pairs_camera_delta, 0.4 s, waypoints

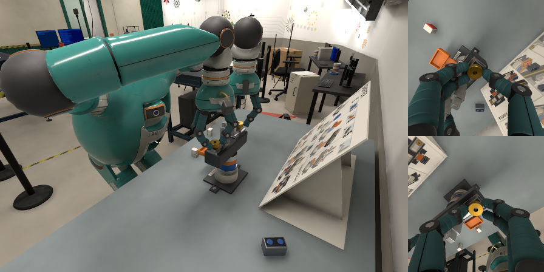R 27 11 509, 2 87 50, -94 18 -28, 21, tips 0 -21 145, 12 17 146, -12 18 145. L 107 -41 599, 2 87 50, 100 -2 0, 21, tips 0 19 145, 12 -20 146, -12 -18 145. Base. Camera 433, -2 -87 -50

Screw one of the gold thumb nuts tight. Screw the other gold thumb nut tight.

R: position x=+0 y=+2 z=+1 rotation rx=+0.0 ry=+0.1 rz=+0.1 grip=-4 thumb thumb_x=+0 thumb_y=+4 thumb_z=-1 index index_x=+0 index_y=-1 index_z=+0 middle middle_x=+0 middle_y=-1 middle_z=+0 | L: position x=+0 y=+0 z=+0 rotation rx=+0.0 ry=+0.1 rz=+0.1 grip=-1 thumb thumb_x=+0 thumb_y=+2 thumb_z=+1 index index_x=+0 index_y=+5 index_z=+0 middle middle_x=+0 middle_y=+1 middle_z=+2 | base forward=+0 left=-1 turn_left=+0.0
